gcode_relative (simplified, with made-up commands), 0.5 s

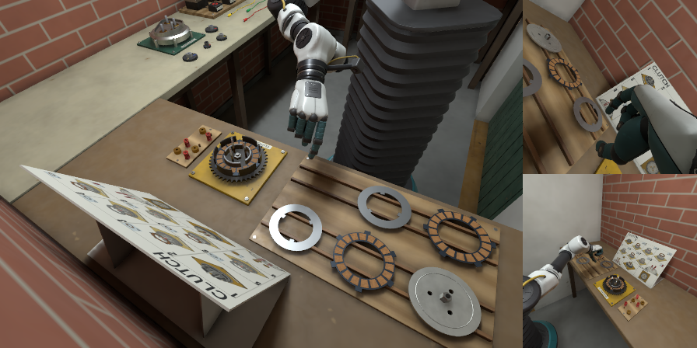R 476 -478 134, 30 -21 -93, 94 -7 32, 24, tips 14 17 124, 21 78 125, 6 35 76, -9 33 67, -20 32 67. Base. Camera 903 -588 558, -65 0 -76, 7 100 -6

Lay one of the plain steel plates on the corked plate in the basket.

G91 G1 X29.8 Y47.8 Z0.4 A-1.5 B5.2 C19.7 S23.5
